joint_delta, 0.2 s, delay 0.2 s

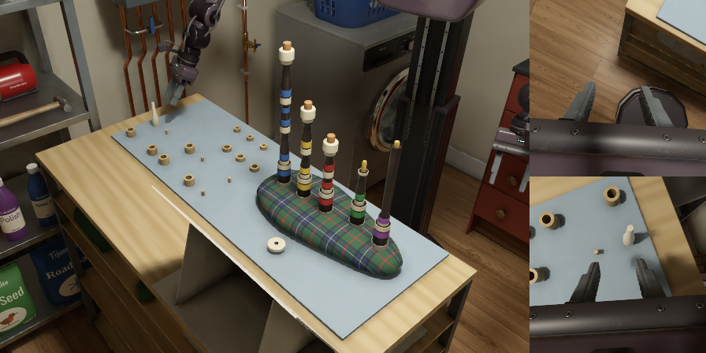R joints 57 84 -108 77 -14 -5 115, 411 -634 109, 42 -22 -88, -47 -88 0, 45. L joints 60 97 -124 130 -8 -38 100, 260 350 142, 34 6 -94, 18 -98 0, 56. Torso joints 930. Base. Camera 1388 502 903, -63 -49 -60, -61 79 0

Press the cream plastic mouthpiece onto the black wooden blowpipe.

R541455423414526545532500 L499500499500502500498500
